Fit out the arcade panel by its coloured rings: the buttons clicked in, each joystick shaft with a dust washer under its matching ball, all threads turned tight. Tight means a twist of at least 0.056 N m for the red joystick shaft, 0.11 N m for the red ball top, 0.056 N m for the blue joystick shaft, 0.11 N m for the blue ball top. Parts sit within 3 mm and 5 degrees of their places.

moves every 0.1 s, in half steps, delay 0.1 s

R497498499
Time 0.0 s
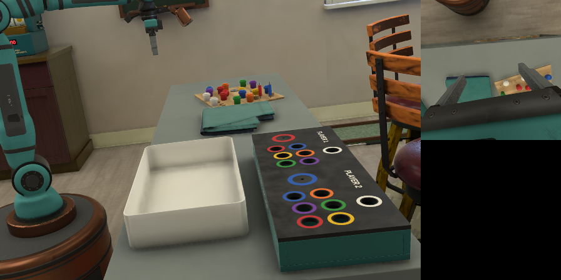C519 R437557707500600500484500599110

B502497500
B507490500
B515480500
B522469500
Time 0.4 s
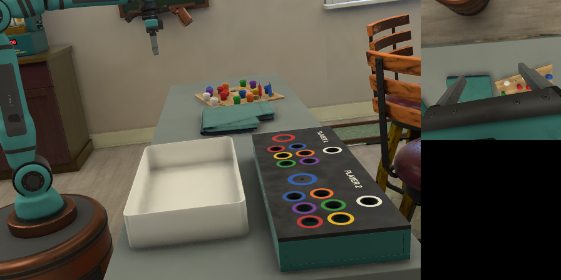C519 R438557706500600500484500599110

B529459500
B534452500
B538447500
B540444500
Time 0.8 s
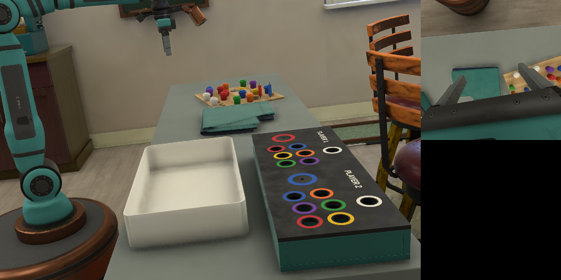C519 R453557691500600500484500599110

B540443500
B539444500
B537448500
B534453500
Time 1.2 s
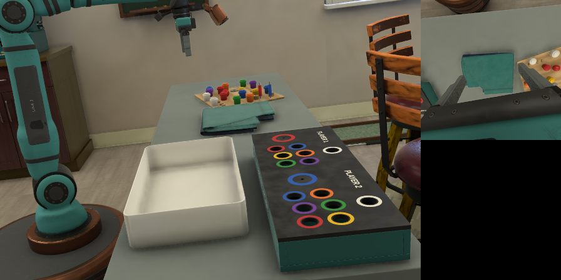C519 R472557671500600500484500599110

B529460499
B522469499
B515479500
hold
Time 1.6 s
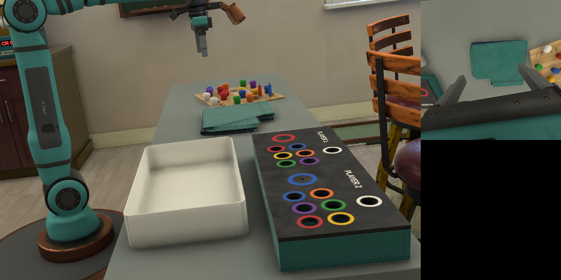C519 R485557658500600500484500599110

hold
hold
hold
hold
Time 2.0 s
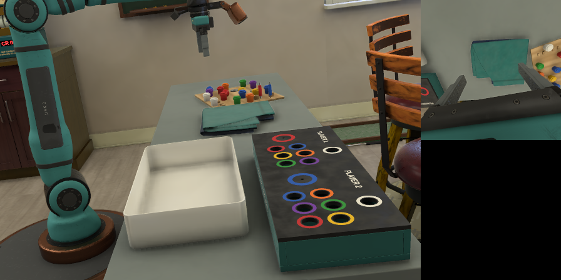C519 R486557657500600500484500599110

hold
hold
R506502524500500500460
R518506553500500500460
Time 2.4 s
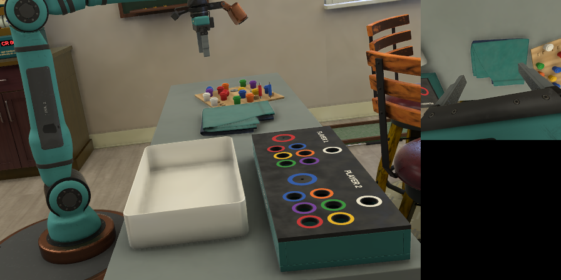C519 R487557656500600500484500599109

R531512592500500500460
R542516619500500500467
R545520635
R547520641
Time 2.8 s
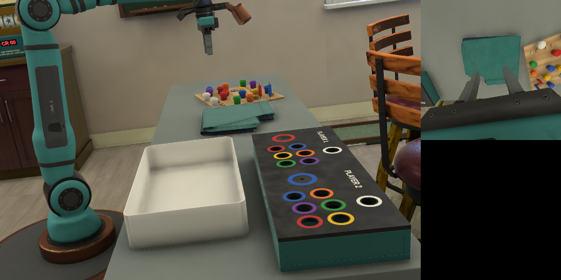C519 R492559670500600500484500599045

R548522643
R546522644
R546524644
R548526643
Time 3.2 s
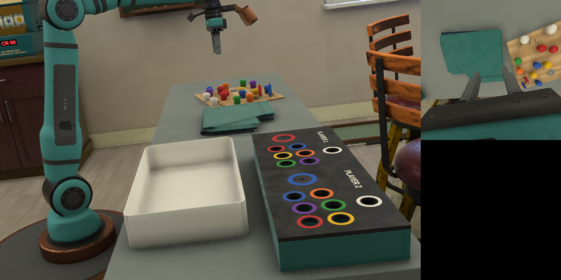C519 R499562693500600499484501599045

R547526641
R549528640
R547528641
R549530640
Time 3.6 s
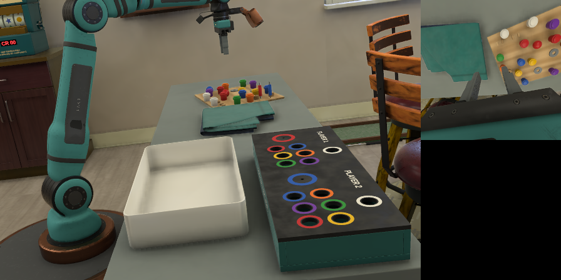C519 R507567715500600499484501599045

R547534641
R548538639
R545542635
R544546629
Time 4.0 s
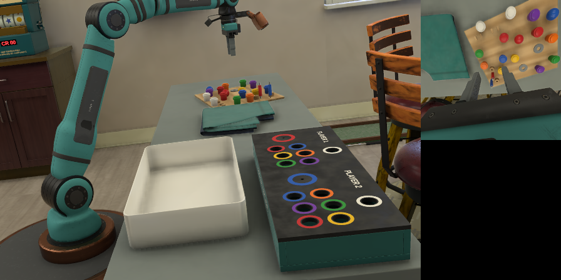C519 R513572735500600499484501599045

R536546610
R528540587
R517526551
R508512526
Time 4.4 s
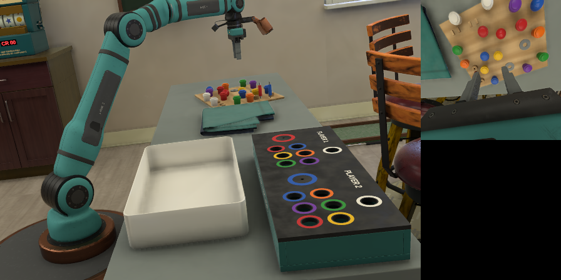C519 R520580755500600499484501599045

hold
hold
R499498498
hold
hold
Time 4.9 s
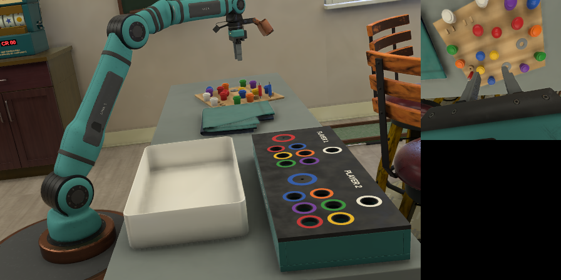C519 R521581757500600500484500599045

hold
R498494497
R497492495
hold
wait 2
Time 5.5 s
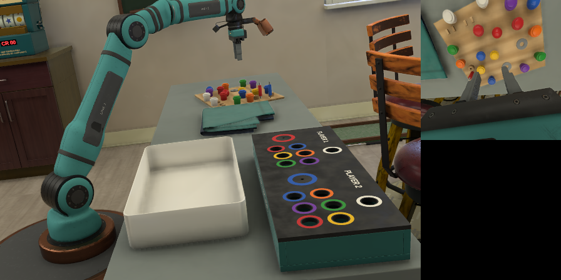C519 R520581757500600500484500599045

R500518500500484500500
R499542503500468500500
R500576507500456500500
R499600510500450500500
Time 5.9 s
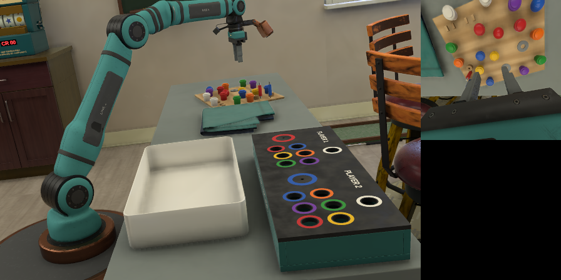C519 R521584757500600500475500597045

R499614510500450500500
R499616510502448499500
R498600508502448499500
R497578507502452499500
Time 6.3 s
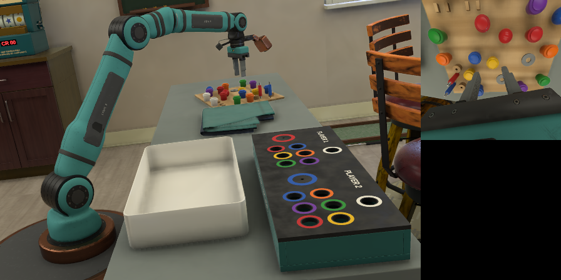C519 R521600759500600499453500588045

R498546504500464500500
hold
hold
R499498498
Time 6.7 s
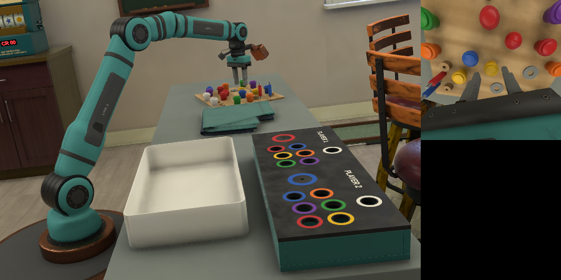C519 R521610760500600499434500575045

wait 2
R499510498
R500524500
R500532500
R499530498
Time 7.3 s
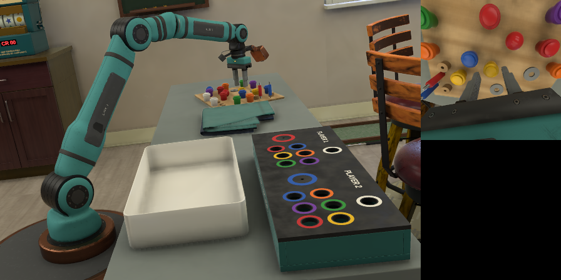C519 R521612760500600499434500575045

R499520498
hold
hold
hold
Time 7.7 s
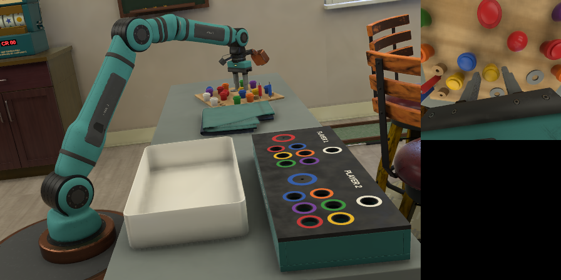C519 R521616760500600499434500575045

R499496498502500499460
R499496498502500499460
R499496498500500500461
hold
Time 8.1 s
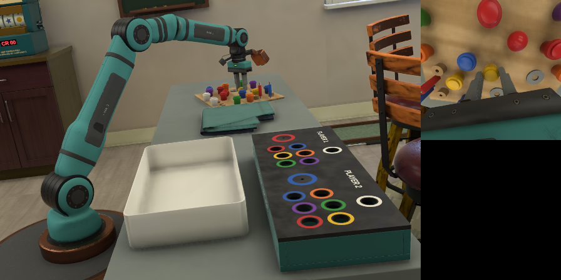C519 R521616760500600500434500575034

R499482498500500500500
R498454497
R498420487
R498392468500502500500
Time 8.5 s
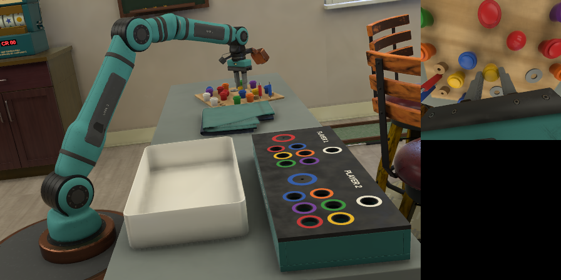C519 R521615760500600500434500575033

R501392435
R503412398500504500500
R505444368500504500500
R504470352500504500500
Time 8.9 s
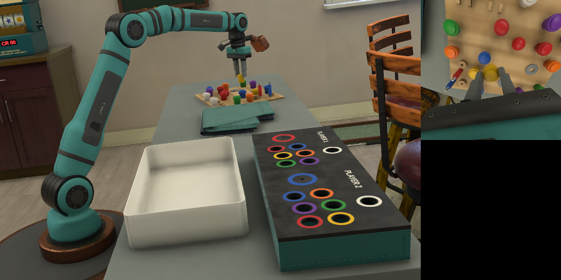C519 R521600753500600500435500576033

R504486345500504500500
R503494343500504500500
R504496342500504500500
R504496342
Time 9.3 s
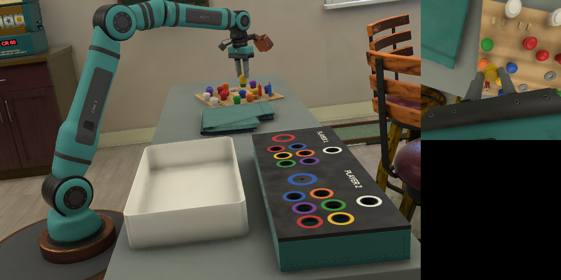C519 R522596726500600500437500577033

R504496342500504500500
R504496342
R504498342499504498500
R504498342497504499500
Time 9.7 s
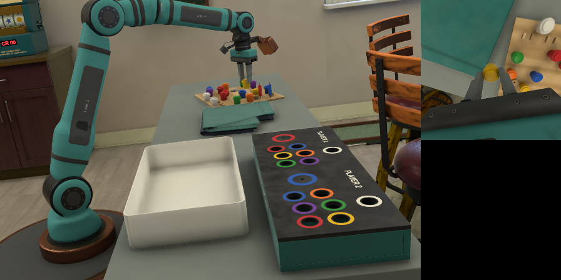C519 R524596702500600501438499579033

R504498342
R504498342498504501500
R504496342500504500500
R504496342500504500500
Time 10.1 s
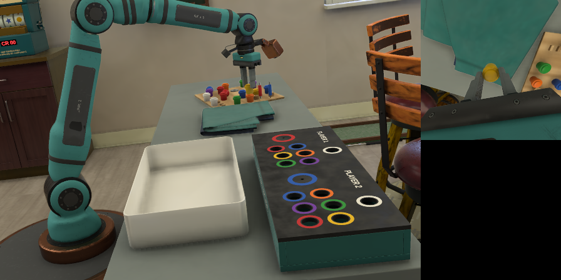C519 R525596678500600500440500580033

R504496342
R506496341499504498500
R506498341
R504498342497504499500
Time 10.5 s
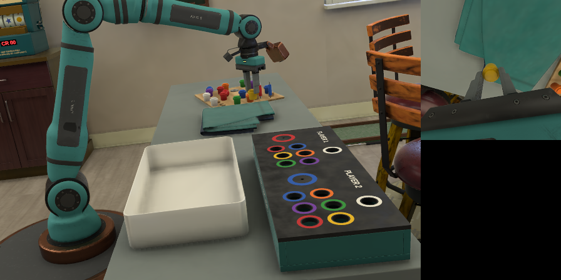C519 R526596653500600501441499581033

R504498342498504501500
R504496342
R504496342500504500500
R504498342
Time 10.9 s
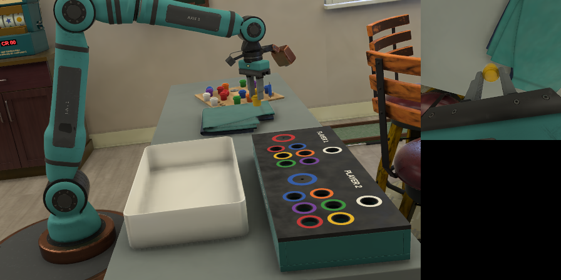C519 R527596629499600501443499582033

R505498344499504498500
R505498344497504499500
R505498344
R504498345498504501500
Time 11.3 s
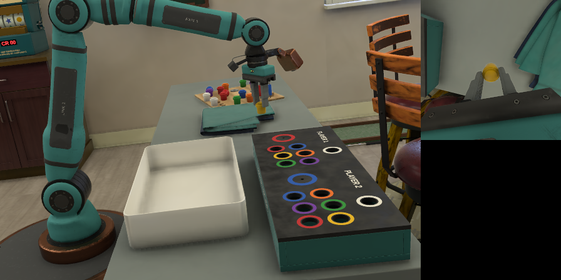C519 R529596604500600501445499583033

R504498345
R504496345498504501500
R505498344497504499500
R505498344
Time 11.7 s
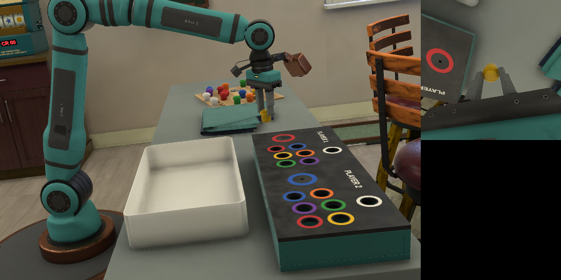C519 R530596580499600501446499584033

R505498344499504498500
R504496345
R504498345500504500500
R504496345498504501500
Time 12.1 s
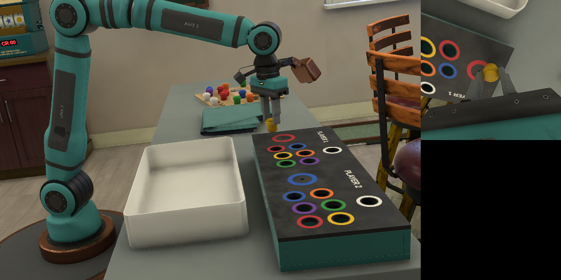C519 R531596556500600501448499585033

R504498345
R505500346497504499500
R503506362
R502512389499504498500
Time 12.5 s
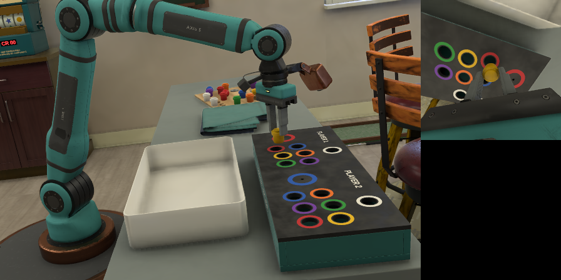C519 R532597534499600501449499586033

R501514425
hold
R499504484498502501500
hold
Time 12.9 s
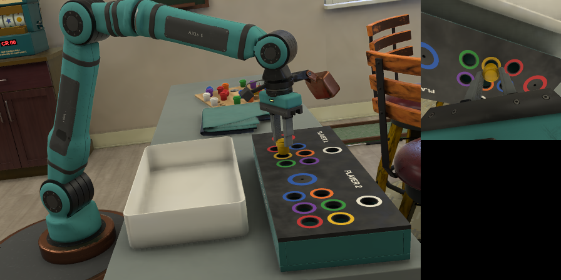C519 R533599519500600500451500587033

hold
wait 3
R498498504
R497498507
hold
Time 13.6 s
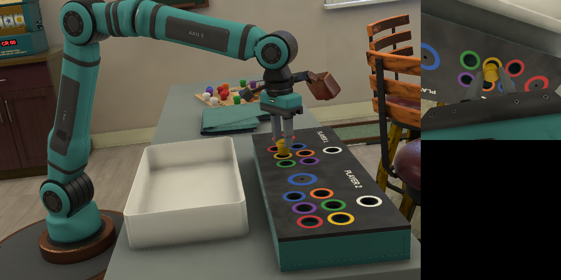C519 R533599519499600500451500587033

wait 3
R497498502
R494502502
R494508502
R494516502
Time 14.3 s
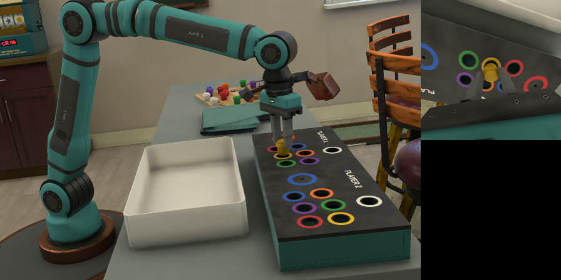C519 R532599520499600500451500587033

R497528502
R497538502
R498544501
R498544501
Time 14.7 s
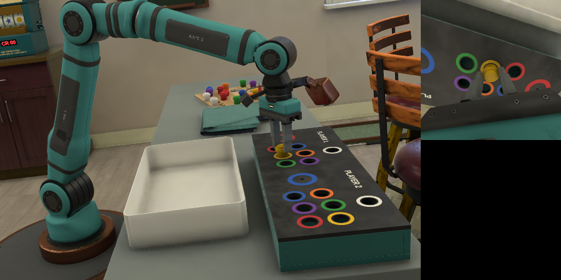C519 R532603520499600500451500587033

R498538501
R498538501
hold
R498536501
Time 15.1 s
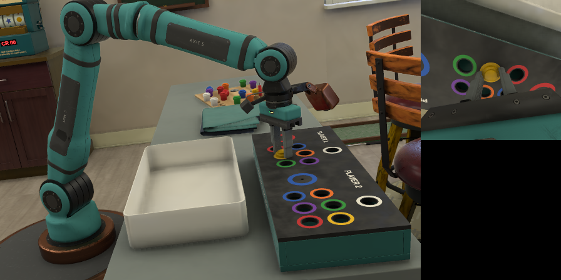C519 R532606520500600500451500587033

R498516501
R498496501
R498490501
R498488501
hold
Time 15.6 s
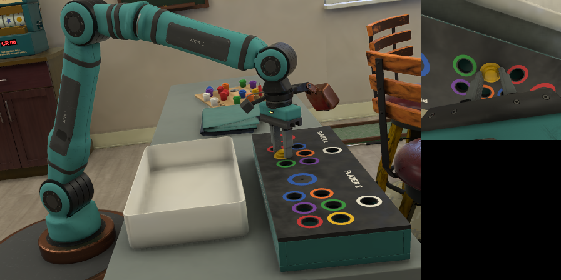C519 R532606519500600500451500587033

hold
hold
R497488502502500499511
hold
hold
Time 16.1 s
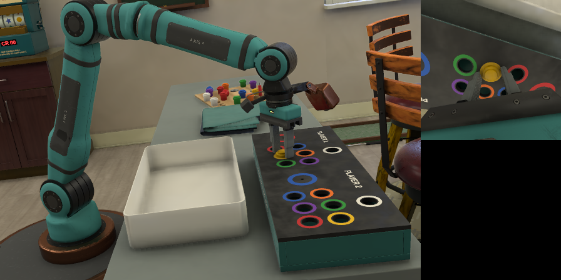C519 R532606519500600500451500587042

R498498501500500500500
R499484503
R499456506
R496438531
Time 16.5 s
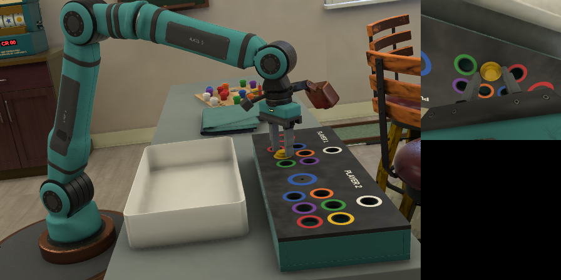C519 R532605520500600500451500587044

R492438572
R489452615
R487472640
R485486653
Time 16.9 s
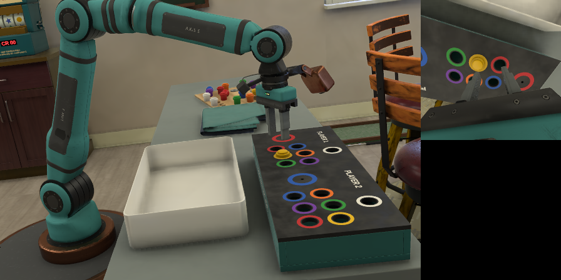C519 R531596530500600500451500587044

R485494656
R485496656
R485496656
R485498656
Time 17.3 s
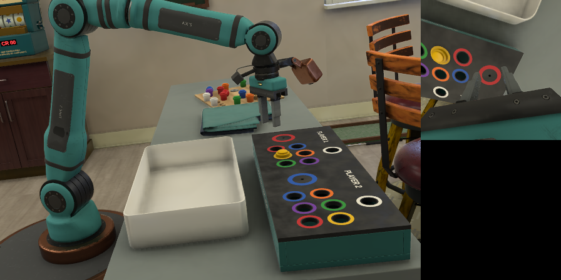C519 R529595554500600499451500587044

R483498657
R483498657
R483496657
R486498657
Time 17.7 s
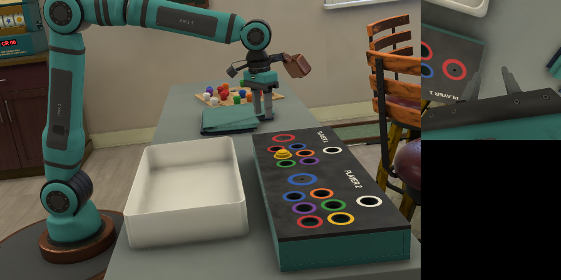C519 R526595578500600499451500587044

R486496657
R486498657
R485498656
R485498656
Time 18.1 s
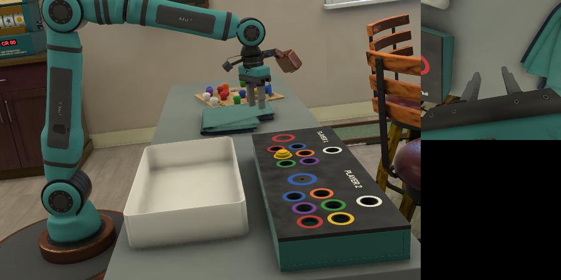C519 R524595603500600499451500587044

R485498656
R485498656
R485498656
R485496656
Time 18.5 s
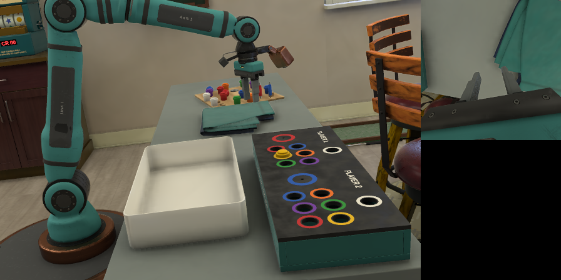C519 R522595624500600499451501587044

R486496655
R486498655
R486498655
R485498656
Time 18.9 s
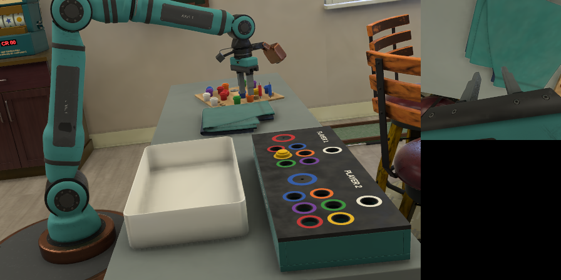C519 R520595651500600499451501587044

R485496656
R485498656
R486498655
R485498653
